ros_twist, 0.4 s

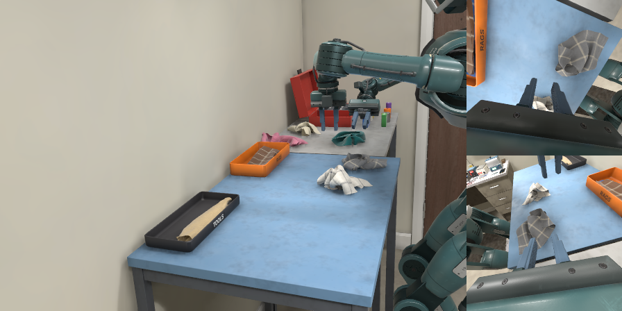R 364 -264 115, 6 85 -53, 100 -8 -1, 30. L 432 -66 153, -2 -3 -100, -100 -9 2, 30. Base. Camera 124 1398 499, 40 -87 -28, -92 -40 -7

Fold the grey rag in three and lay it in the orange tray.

right_twist: {linear: {x: 0.000, y: 0.000, z: 0.000}, angular: {x: 0.00, y: 0.00, z: 0.00}}
right_gripper: {position: 0.030}
left_twist: {linear: {x: -0.029, y: 0.001, z: -0.024}, angular: {x: -0.18, y: 0.15, z: 0.60}}
left_gripper: {position: 0.027}
cmd_vel: {linear: {x: 0.000, y: 0.000}, angular: {z: 0.000}}
